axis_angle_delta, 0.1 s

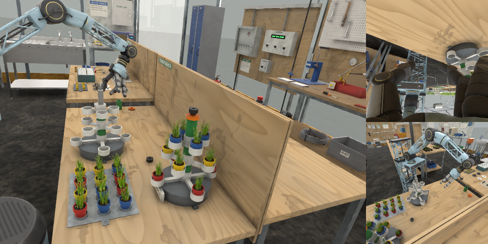R 736 -57 990, -57 -7 -82, 11 -99 0, 57, tips 0 -41 176, 30 122 159, 0 39 178, -30 125 157. Camera -15 -1368 1408, 69 62 -37, 69 -72 10

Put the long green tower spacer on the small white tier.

position: 3.0 2.6 -1.1; rotation: -0.01 -0.05 -1.00 20.0; gripper: 5.7; thumb: 0.0 0.0 0.1; index: 0.0 0.4 -0.4; middle: 0.0 0.0 0.0; ring: 0.0 0.0 0.0
